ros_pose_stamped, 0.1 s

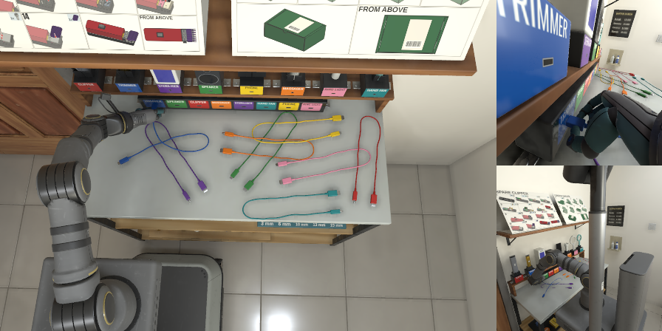R 640 -27 27, 62 -11 -78, -5 -99 10, 5, tips 14 26 91, 15 50 94, 6 38 53. Base. Camera 122 -337 1145, 29 1 -96, 3 -100 0
pose: {position: {x: 0.6400, y: -0.0266, z: 0.0269}, orientation: {x: 0.944, y: -0.008, z: 0.326, w: 0.055}}
gripper: {position: 0.0052}
thumb: {thumb_x: 0.0138, thumb_y: 0.0258, thumb_z: 0.0911}
index: {index_x: 0.0148, index_y: 0.0497, index_z: 0.0939}
middle: {middle_x: 0.0056, middle_y: 0.0377, middle_z: 0.0529}
base: {forward: 0.0000, left: 0.0000, turn_left: 0.000}

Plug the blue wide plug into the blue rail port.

pose: {position: {x: 0.6429, y: -0.0252, z: 0.0275}, orientation: {x: 0.943, y: -0.016, z: 0.326, w: 0.058}}
gripper: {position: 0.0000}
thumb: {thumb_x: 0.0177, thumb_y: 0.0474, thumb_z: 0.0759}
index: {index_x: 0.0218, index_y: 0.0244, index_z: 0.0719}
base: {forward: -0.0002, left: -0.0001, turn_left: 0.000}
